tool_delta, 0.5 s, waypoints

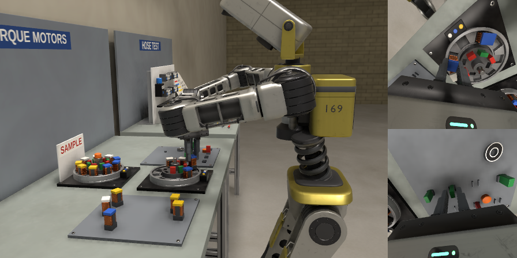R -25 387 1429, 0 100 0, 18 0 98, 21. L -12 355 1208, 0 100 0, -87 0 -50, 22. Base. Camera 422, 0 21 98, 100 2 0

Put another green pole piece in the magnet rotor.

R500500504500500500479 L500500516500500500478 B500500500
